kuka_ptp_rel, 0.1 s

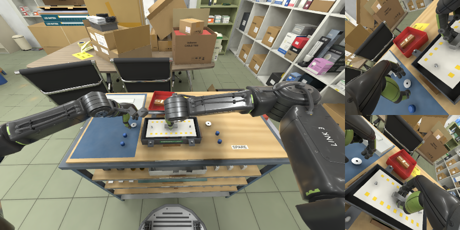R joints 91 19 -96 112 52 -86 94, 456 9 66, -1 0 -100, 100 4 -1, 12, tips 16 32 124, 24 58 126, 6 58 125, -10 42 56, -22 42 51. L joints 71 57 -75 118 54 -69 50, 486 194 51, -1 -1 -100, -97 23 1, 42, tips 15 -18 124, 23 -75 125, 6 -75 125, -10 -40 66, -21 -39 60. Torso joints 378. Base. Head 0 46. Camera 103 1 498, 69 0 -72, 0 -100 0

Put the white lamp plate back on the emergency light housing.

R: GRIP(15.7)
R: SET_thumb({thumb_x -0.1, thumb_y -3.0, thumb_z 0.0})
R: SET_index({index_x 0.0, index_y 2.6, index_z -0.4})
R: SET_middle({middle_x 0.1, middle_y 3.1, middle_z 0.0})
L: GRIP(42.3)
